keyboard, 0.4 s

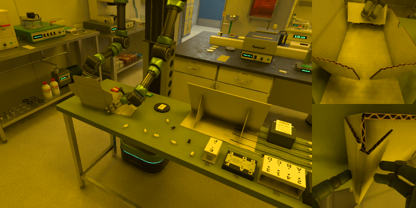R -423 722 1237, 18 86 -48, 95 -28 -16, 39, tips 0 -28 129, 12 33 130, -12 23 129. L -248 728 1180, -80 52 30, 36 2 93, 126, tips 0 102 128, 12 -102 129, -12 -102 129. Base. Camera 1608, 2 52 85, 100 -4 0

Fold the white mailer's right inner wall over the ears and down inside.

R> x16 L> a1 r1 w1 thumb 0 -10 7 index 0 10 7 middle 0 16 11
